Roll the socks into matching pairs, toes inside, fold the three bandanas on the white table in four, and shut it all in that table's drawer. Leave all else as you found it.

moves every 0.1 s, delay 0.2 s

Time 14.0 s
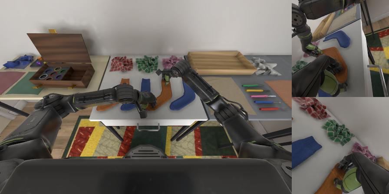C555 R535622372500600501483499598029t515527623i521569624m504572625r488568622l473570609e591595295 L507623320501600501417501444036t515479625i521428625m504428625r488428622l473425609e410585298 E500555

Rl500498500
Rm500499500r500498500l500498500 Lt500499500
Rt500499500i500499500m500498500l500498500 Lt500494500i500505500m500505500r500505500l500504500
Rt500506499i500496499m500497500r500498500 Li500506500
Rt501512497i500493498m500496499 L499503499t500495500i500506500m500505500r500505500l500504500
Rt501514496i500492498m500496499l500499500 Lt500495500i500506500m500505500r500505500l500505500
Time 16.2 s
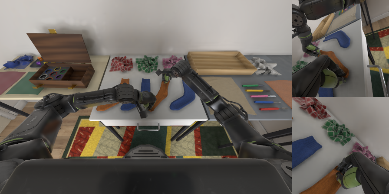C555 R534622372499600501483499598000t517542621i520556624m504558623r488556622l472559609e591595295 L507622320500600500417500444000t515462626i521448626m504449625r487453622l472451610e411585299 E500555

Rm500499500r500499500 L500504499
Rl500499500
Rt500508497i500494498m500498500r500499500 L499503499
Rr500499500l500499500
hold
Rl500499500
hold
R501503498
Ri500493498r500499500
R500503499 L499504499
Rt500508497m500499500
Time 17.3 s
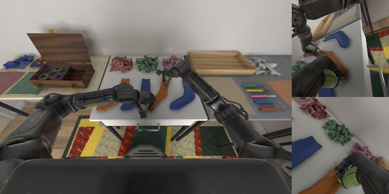C555 R535622372499600501482499598000t517543621i521556624m504556624r488554622l472556609e591595295 L507622320500600500417500444000t514461626i519448626m503450625r487453622l472451610e411585299 E500555

Rt500509497 L499503499
Rl500499500
Rm500499500
Ri499493498r500499500
Rt500509497
L499504499
Rt500510496i499492497m500498499l500499500
hold
Rr500499500
hold
R501502499 L499503499
R501497499500500499500 L499498499
R501491499 L499491499
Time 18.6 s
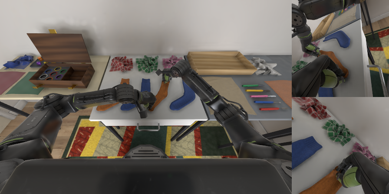C555 R534622372499600501482499598000t516543622i520556625m504555624r488552622l472554609e591595295 L507622320500600500417501444000t514461626i519448626m503450625r487453622l472451610e411585299 E500555

R500484499 L500484499
R499480499500500500500 L500480499500499500500
R498478499 L499478499
R497477499 L498477500
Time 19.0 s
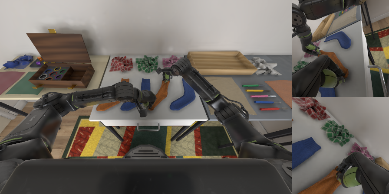C555 R535619372500600500483500598000t516543622i520556625m504555624r488552622l472554609e591594296 L507619320500600500417500444000t514461626i519448626m503450625r487453622l472451610e411584299 E500555

R495476499 L496477500
R493477498 L493477500
R491479498 L491479500
R489481499 L490482499
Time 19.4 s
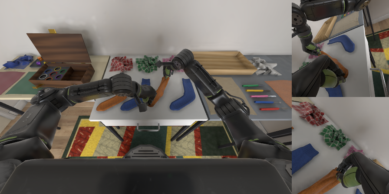C555 R534609372500600500483500598000t516543622i520556625m504555624r488552622l472554609e590590299 L506609320500600500417500444000t514461626i519448626m503450625r487453622l472451610e411579302 E500555

R489485499 L490486499
R491488499 L492488500
R495494499 L495494499
hold
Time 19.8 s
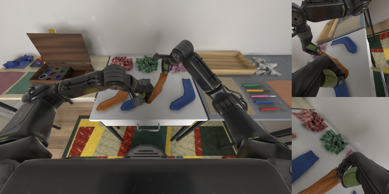C555 R529600371500600500482500598000t516543622i520556625m504555624r488552622l472554609e587587303 L502600320500600500417500444000t514461626i519448626m503450625r487453622l472451610e408574302 E500555

hold
hold
hold
hold
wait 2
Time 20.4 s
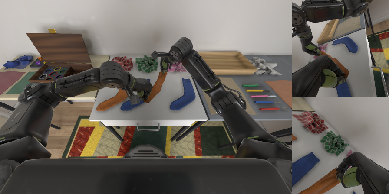C555 R528599371500600500482500598000t516543622i520556625m504555624r488552622l472554609e586586304 L500599320500600500417500444000t514461626i519448626m503450625r487453622l472451610e407573302 E500555

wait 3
R493499499 L494499499
R487497499 L487498499
R483496499 L482497499
R482497498 L481497499
R480497498 L480497499
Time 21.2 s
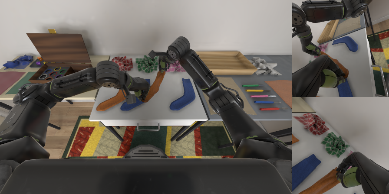C555 R525598371500600500482500598000t516543622i520556625m504555624r488552622l472554609e583586305 L497598320500600500417500444000t514461626i519448626m503450625r487453622l472451610e404572301 E500555

R479497498 L479498500
R477498497 L478498499
R476498497 L476498499
R474498497 L474499499
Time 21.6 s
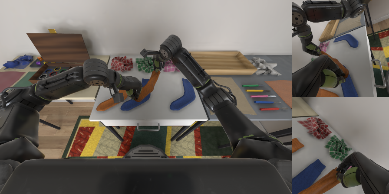C555 R516596371500600500482500598000t516543622i520556625m504555624r488552622l472554609e577584308 L488596320500600500417500444000t514461626i519448626m503450625r487453622l472451610e397571295 E500555

R472499497500500500500e483487509 L473499500e477489478
R471500496e486483510 L472499499
R471500496e482487508 L472500499
R471502496 L473502499
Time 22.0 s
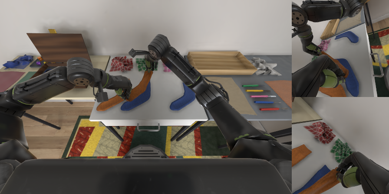C555 R504596370501600500482500598000t516543622i520556625m504555624r488552622l472554609e570582311 L477596320500600500417500444000t514461626i519448626m503450625r487453622l472451610e388568286 E500555

R470503495 L473503499
R471504495 L473504499
R473504495 L475504499
R475505495 L477505498
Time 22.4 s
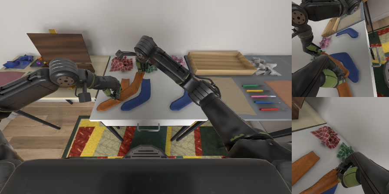C555 R491596368501600500482500598000t516543622i520556625m504555624r488552622l472554609e561579313 L465596320500600500417500444000t514461626i519448626m503450625r487453622l472451610e379564274 E500555

R476505495e483492502 L479506498
R478506495e487487504 L480507498
R480506495e489486504 L482506499
R482506495e489486504 L484506499
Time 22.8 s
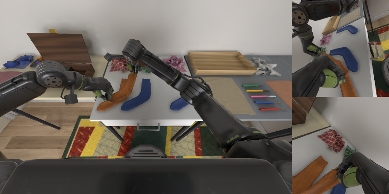C555 R480598366501600500482500598000t516543622i520556625m504555624r488552622l472554609e552578313 L455598320500600500417500444000t514461626i519448626m503450625r487453622l472451610e374561264 E500555

R483506495e490487503 L486506498
R485506496e490487503 L487506498
R487505496e491486503 L489505498
R493503497 L494504499
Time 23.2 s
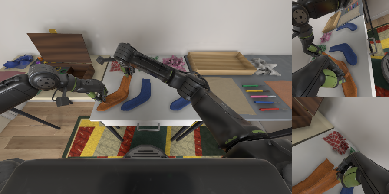C555 R472601364501600500482500598000t516543622i520556625m504555624r488552622l472554609e548572315 L447601319500600500417500444000t514461626i519448626m503450625r487453622l472451610e372558257 E500555

L499502499
R501501499
L501500499
hold
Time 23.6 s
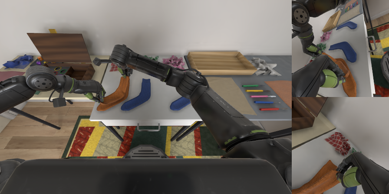C555 R469602364500600500482500598000t516543622i520556625m504555624r488552622l472554609e546569316 L445602319500600500417500444000t514461626i519448626m503450625r487453622l472451610e371557254 E500555

hold
hold
R502500499
hold
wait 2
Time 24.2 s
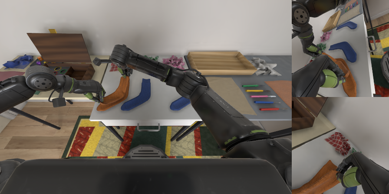C555 R469602364500600500482500598000t516543622i520556625m504555624r488552622l472554609e546569316 L445602319500600500417500444000t514461626i519448626m503450625r487453622l472451610e371556254 E500555

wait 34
R500504499 L501505499
R500509499e500497501 L501509500
R500513499e501493502 L500512500
R500513500e501492502 L499514500
R499514500e500492502 L499515501
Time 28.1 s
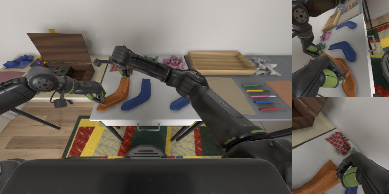C555 R469604363500600500482500598000t516543622i520556625m504555624r488552622l472554609e546569316 L445603319500600500417500444000t514461626i519448626m503450625r487453622l472451610e371557254 E500555

R500515500e500493502 L500515501
R500513500e500494501 L500513500501500500500
R500509500e499497500 L500510499
R500505499e499498500 L500506499
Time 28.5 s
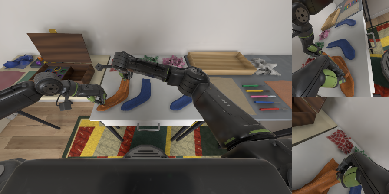C555 R468610364500600500482500598000t516543622i520556625m504555624r488552622l472554609e547566316 L444609320500600499417500444000t514461626i519448626m503450625r487453622l472451610e371558254 E500555

Re499498500
hold
hold
hold
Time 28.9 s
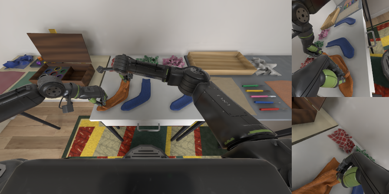C555 R468612364500600500482500598000t516543622i520556625m504555624r488552622l472554609e547566316 L444612320500600500417500444000t514461626i519448626m503450625r487453622l472451610e371559253 E500555

hold
L502500499
hold
hold
hold
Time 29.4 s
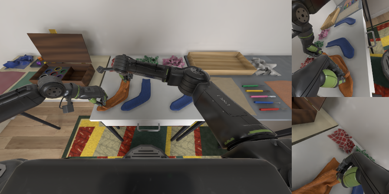C555 R468612364500600500482500598000t516543622i520556625m504555624r488552622l472554609e547566316 L444613320500600500417500444000t514461626i519448626m503450625r487453622l472451610e371559254 E500555

R499503501500501500500 L500502500
R498505503500502501500 L498505501
R497508504500503501500 L496508502
R496508505501503500500 L494509502
R495509505501503500500 L494509502
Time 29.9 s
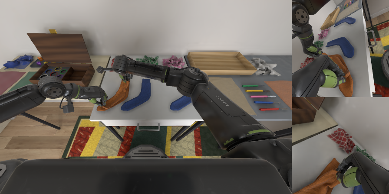C555 R467614365500600500484500599000t516543622i520556625m504555624r488552622l472554609e546566316 L443614320500600500417500444000t514461626i519448626m503450625r487453622l472451610e371559254 E500555

R495508505500503500500 L495508502
R495508504500502500500 L496507502500500501500
R497506504501502500500 L497506501
R499504502
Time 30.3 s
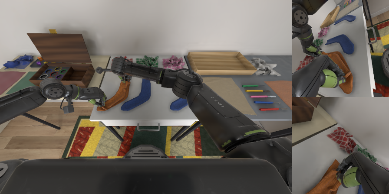C555 R465617368500600500488500599000t516543622i520556625m504555624r488552622l472554609e541568315 L441617322500600500417500444000t514461626i519448626m503450625r487453622l472451610e371559253 E500555

hold
hold
hold
R501500500t501507497i500494498m500501500r500502500l500502500 L499500499t502481493i501511496m501502499r500497500l500498500
R501500501t500495501i501504500m500509501r499511501l498510501 L498500498t501496497i502498499m500491500r499489501l498490501
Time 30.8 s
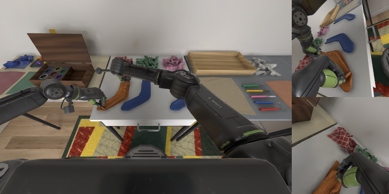C555 R464619368500600501490499599000t516543622i520556625m504555624r488552622l472554609e539568314 L440618322500600500417500444000t514461626i519448626m503450625r487453622l472451610e371559253 E500555

R501499501t499481502i501515500m500514501r500517501l499519500 L497500497t501514499i501484500m500482501r499481501l499478501
R501499501499500501500t499476502i500517500m500517501r500519500l500519500 L498500497t500520499i500480500m500478501r500479500l500477500
R500499502i500515501m500513501r501511499l501513499 L498500497t500521499i499482499m500485500r501486499l501486499
Rr500509499l501507499 L498500497t500511499i500489499m500492499r501492499l502493499
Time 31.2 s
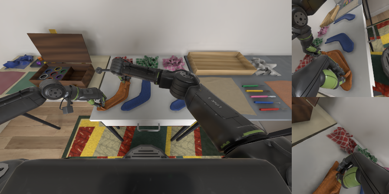C555 R464618369500600501490499599009t516538623i521560625m504562624r487561622l471563610e539568314 L439618321500600500417500444003t515462624i521445626m504442625r487443623l470441611e371559252 E500555

R500500501 L498500497t500503500r500494499l501496499
R501500501i500501500 L498500497i500498500m500498500
R501500501r500501500 L498500498r500497500
R501499501 L498499498
